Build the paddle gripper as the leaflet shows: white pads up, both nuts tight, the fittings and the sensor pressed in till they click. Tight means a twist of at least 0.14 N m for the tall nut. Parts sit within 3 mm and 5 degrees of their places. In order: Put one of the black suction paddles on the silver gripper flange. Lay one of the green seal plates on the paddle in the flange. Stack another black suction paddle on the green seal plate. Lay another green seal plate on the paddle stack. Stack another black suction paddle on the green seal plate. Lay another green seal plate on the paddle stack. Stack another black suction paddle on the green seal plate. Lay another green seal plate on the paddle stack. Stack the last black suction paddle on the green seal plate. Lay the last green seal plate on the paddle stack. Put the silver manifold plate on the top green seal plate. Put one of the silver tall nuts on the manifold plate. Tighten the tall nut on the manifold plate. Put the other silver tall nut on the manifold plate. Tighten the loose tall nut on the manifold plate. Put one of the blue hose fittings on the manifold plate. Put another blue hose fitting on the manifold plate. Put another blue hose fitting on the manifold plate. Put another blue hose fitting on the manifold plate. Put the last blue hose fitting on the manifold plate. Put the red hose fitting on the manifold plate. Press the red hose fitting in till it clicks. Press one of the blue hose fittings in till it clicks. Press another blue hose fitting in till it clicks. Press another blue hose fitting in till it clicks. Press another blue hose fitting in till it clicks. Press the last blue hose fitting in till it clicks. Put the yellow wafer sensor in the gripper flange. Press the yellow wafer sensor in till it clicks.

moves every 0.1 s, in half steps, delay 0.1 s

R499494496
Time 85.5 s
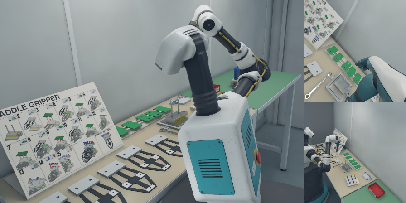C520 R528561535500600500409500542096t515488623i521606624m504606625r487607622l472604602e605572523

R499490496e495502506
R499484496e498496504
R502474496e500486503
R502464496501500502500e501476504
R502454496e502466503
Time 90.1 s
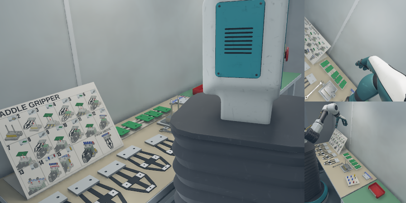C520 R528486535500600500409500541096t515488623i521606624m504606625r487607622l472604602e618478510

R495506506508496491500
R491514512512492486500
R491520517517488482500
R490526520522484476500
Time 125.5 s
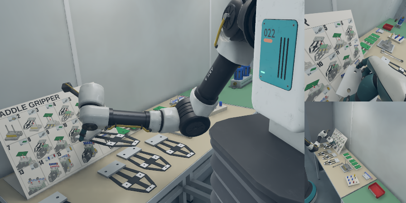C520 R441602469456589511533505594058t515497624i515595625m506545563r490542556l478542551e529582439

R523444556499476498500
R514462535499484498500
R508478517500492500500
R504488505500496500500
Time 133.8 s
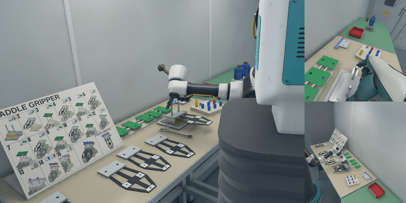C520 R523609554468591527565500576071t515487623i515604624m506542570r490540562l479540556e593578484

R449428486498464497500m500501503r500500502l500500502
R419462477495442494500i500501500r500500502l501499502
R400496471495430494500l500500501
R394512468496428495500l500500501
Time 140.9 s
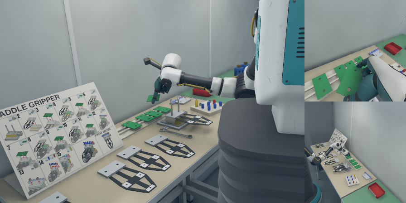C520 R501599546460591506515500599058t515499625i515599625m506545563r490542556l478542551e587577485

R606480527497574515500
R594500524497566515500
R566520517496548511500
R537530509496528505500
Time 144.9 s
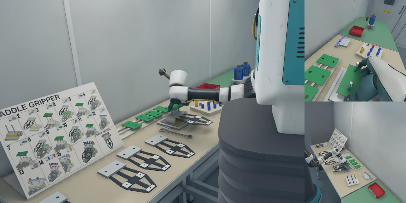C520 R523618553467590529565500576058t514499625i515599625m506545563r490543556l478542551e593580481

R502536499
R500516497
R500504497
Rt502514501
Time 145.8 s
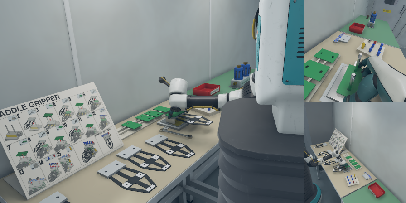C520 R523624553467590529565499576059t515498625i515600625m506545563r490543556l478542551e591582477

R500490500t499496500i500503499
R499474498t500491498i500506498m500499503r500499502l500499501
R499452498t501491498i501506498m500499506r500498504l501498505
R499424498t501494499i500504499r500499503l500499504
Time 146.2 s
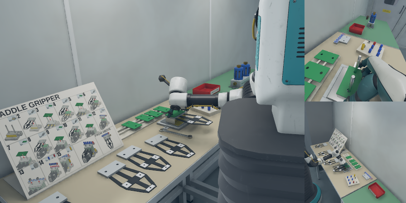C520 R523622553467590530565499576067t514491624i515603625m506544564r490542557l478541551e591582478

R499404496m500500506r500499506l501498504
R497396487500502500500m500500506r500499505l500499504
R495406474500510500500r500499505l501499504
R482456443501524502500
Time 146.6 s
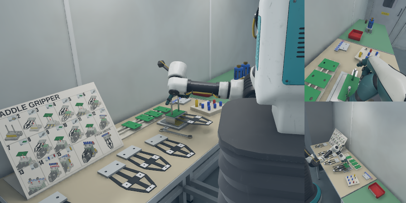C520 R523604552467589530566499575072t515487623i515606624m506543573r490540564l479539557e594577484

R464510414502538503500m500500501
R446558403502542503500
R433578413502540503500
R431588427502534503500
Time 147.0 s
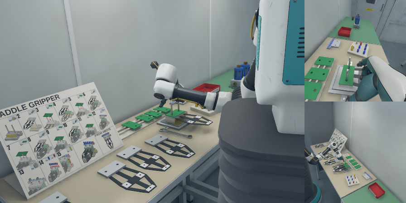C520 R516607538473588538582500557072t515487623i515606624m506543574r490540566l479539559e579585471

R432588434504532502500
R439580444504526502500l500500501
R445568451504522502500
R461550462503516500500
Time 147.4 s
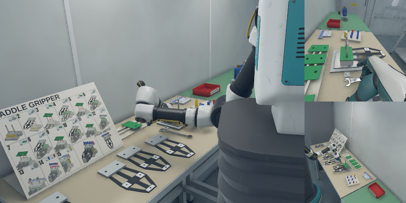C520 R503624526481587545592500540072t515487623i515606624m506543574r490540566l479539559e559587455

R475530474501510502500
R489512486501504502500
hold
R500498497
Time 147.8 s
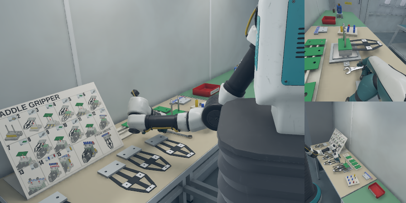C520 R499630522483586547594500534072t515487623i515606624m506543574r490540566l479539560e551585451

hold
hold
B501501502
B503507510
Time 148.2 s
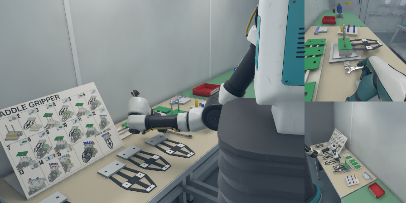C520 R498630522483586547594500534072t515487623i515606624m506543574r490540566l479539560e551585451

B507517523
B512528538
B516537551
B519544562
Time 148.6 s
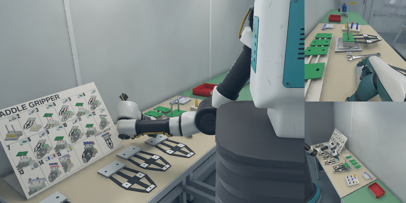C520 R483630508479587546591500541072t515487623i515606624m506543574r490540566l479539560e543585444

B520550570
B521553574
R505496504 B522555577
B521553574
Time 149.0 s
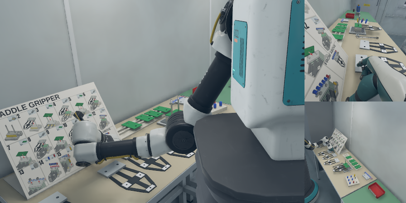C520 R446630468471587541581500559072t515487623i515606624m506543574r490540566l479539560e520585419

B519549568
B517542559
B515534548
B510524534
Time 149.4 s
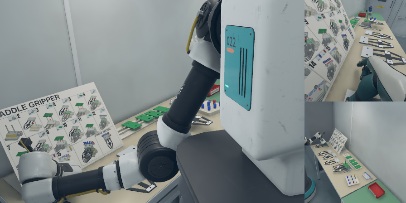C520 R422630425464586535568500573072t515487623i515606624m506543574r490540566l479539560e503585390

B506513519
hold
hold
hold
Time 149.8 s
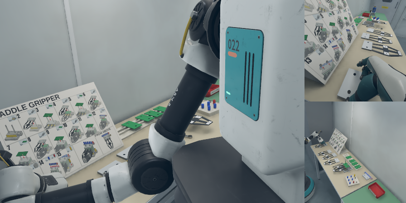C520 R417630414462586533565500576072t515487623i515606624m506543574r490540566l479539560e498585380

hold
hold
hold
hold
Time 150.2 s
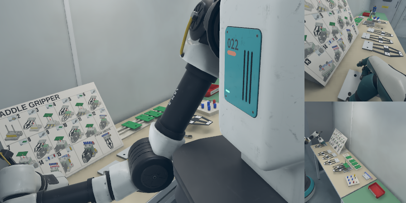C520 R417630415462586533565500576072t515487623i515606624m506543574r490540566l479539560e498585380

hold
hold
R502496499
hold
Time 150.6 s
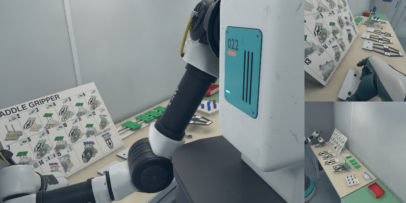C520 R417630415462586533565500576072t515487623i515606624m506543574r490540566l479539560e498585380

hold
hold
R505502496
R506510495
R506518495
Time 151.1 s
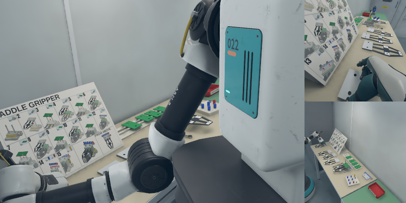C520 R417630414462586533565500576072t515487623i515606624m506543574r490540566l479539560e498585379

R503520498500498500500
R502514499
R502508499
hold
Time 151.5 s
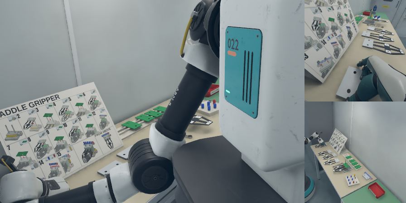C520 R417634414462587532564500577072t515487623i515606624m506543574r490540566l479539560e498585379

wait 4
R503496498
hold
hold
hold
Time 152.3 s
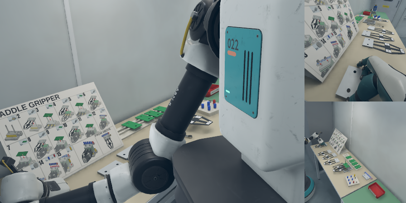C520 R417635414462587532564500577072t515487623i515606624m506543574r490540566l479539560e498585379

Rt500505501i500495501
Rt500509502i500490502
Rt500509501i500490501
Rt500507501i500493501
Rt500503500i500499500
Rt499509502i500490502m500500499l500501499
Rt500521502i501479501m500500497r500500498l500500498
Rt500532501i501468500r500500497l501500497
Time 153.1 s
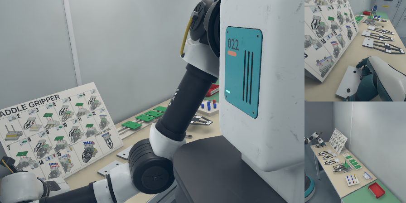C520 R417635414462587532564500577061t516495624i515597625m506543574r490540566l479539560e498585379

Rt500532501m500500497l501500497
Rt500533500i501469499m500500497r500500497
Rm500500497r500500497l501500497
Rm500500497
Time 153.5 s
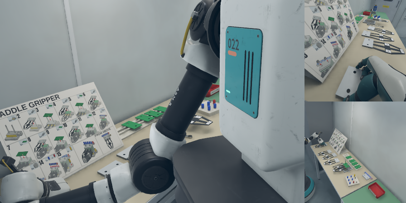C520 R417635414462586532564500577058t515496625i515595625m506544570r490540562l479539556e498585379

Rt501532500m500500497r500500497l500500498
Rm500500497l500500498
R503494500
R503482500m500500497r499501498l500501498
R503462508499498498500
